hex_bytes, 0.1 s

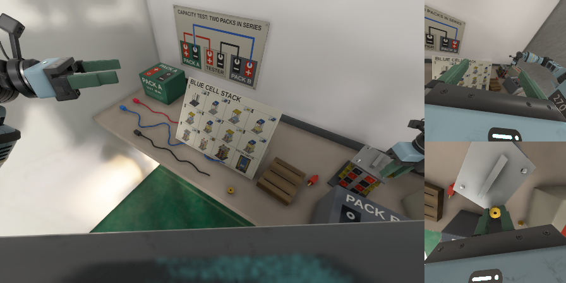R 550 477 285, -1 100 1, 100 1 -6, 22. L -208 181 353, 93 7 35, 36 -23 -90, 110. Base. Camera 636, 0 76 66, 100 0 0

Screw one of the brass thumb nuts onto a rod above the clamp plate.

800800824800800800E44800800800800800800000800800800
